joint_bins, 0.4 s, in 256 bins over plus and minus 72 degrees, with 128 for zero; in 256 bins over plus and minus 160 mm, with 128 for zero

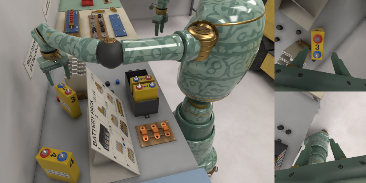R joints 109 55 -107 131 -118 96 55, 364 -216 214, 1 1 -100, -17 -99 -1, 51. L joints 100 48 -97 56 129 -107 14, 577 446 231, 0 -1 -100, 45 89 -1, 64. Torso joints 354. Base. Camera -17 896 772, 32 -66 -68, -90 -44 1

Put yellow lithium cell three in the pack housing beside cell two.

128 128 128 128 128 128 128 118 127 125 127 122 127 130 139 148 128 128 128 128
